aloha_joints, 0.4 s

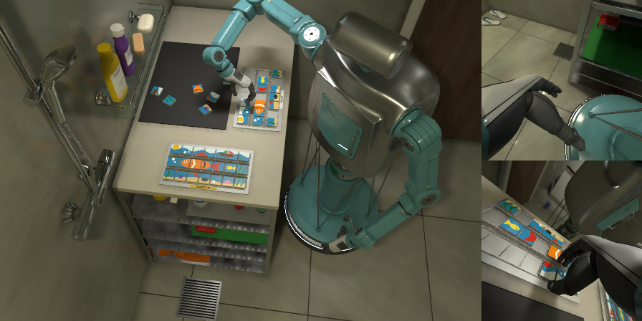R joints 75 93 -86 113 119 -83 -114, 271 -399 864, 0 0 -100, -59 80 0, 44, tips 15 17 124, 21 76 126, 4 76 125. L joints -8 18 -16 68 52 -36 1, 213 190 472, -42 -52 -75, -87 -3 50, 96, tips 15 12 123, 21 -106 124, 4 -106 125. Torso joints 263. Base. Camera 954 572 2219, -31 -44 -84, -82 57 0
[-0.142, 0.307, -0.278, 1.178, 0.909, -0.636, 0.018, 1.00, 0.015, 0.012, 0.123, 0.021, -0.106, 0.124, 0.004, -0.106, 0.125, 1.302, 1.617, -1.505, 1.968, 2.069, -1.449, -1.983, 0.45, 0.015, 0.017, 0.124, 0.021, 0.076, 0.126, 0.004, 0.076, 0.125, 0.263, 0.000, 0.000, 0.000]

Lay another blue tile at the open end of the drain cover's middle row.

[-0.142, 0.307, -0.278, 1.178, 0.908, -0.636, 0.018, 1.00, 0.015, 0.012, 0.123, 0.021, -0.106, 0.124, 0.004, -0.106, 0.125, 1.290, 1.659, -1.495, 1.875, 2.161, -1.335, -1.855, 0.46, 0.015, 0.018, 0.124, 0.021, 0.075, 0.126, 0.004, 0.076, 0.125, 0.263, 0.000, 0.000, 0.000]
